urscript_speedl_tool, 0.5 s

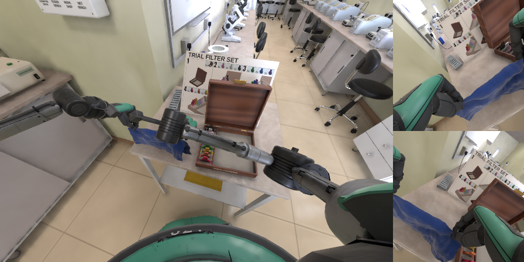R -62 405 307, -10 99 5, 25 -3 97, 0, tips 16 40 125, 20 53 126, 4 50 125, -12 47 122, -28 49 109. L -249 406 360, 10 99 -2, -34 2 -94, 0, tips 14 -39 125, 17 -52 126, 4 -50 125, -12 -47 121, -28 -49 109. Base. Head -7 46. Camera 547, 1 77 64, 100 -1 0

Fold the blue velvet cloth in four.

speedl(in_tool([0.005, -0.074, -0.004, 0.01, 0.00, -0.01]), a=5) # right
rq_move(255) # right
set_thumb([0.000, 0.000, 0.000]) # right
set_index([0.000, 0.000, 0.000]) # right
set_middle([0.000, 0.000, 0.000]) # right
set_ring([0.000, 0.000, 0.000]) # right
set_little([0.000, 0.000, 0.000]) # right
speedl(in_tool([0.004, 0.073, -0.004, 0.00, 0.00, 0.00]), a=5) # left
rq_move(255) # left
set_thumb([0.000, 0.000, 0.000]) # left
set_index([0.000, 0.000, 0.000]) # left
set_middle([0.000, 0.000, 0.000]) # left
set_ring([0.000, 0.000, 0.000]) # left
set_little([0.000, 0.000, 0.000]) # left
set_base([0.000, 0.000, 0.000])
set_head([0.00, 0.00])
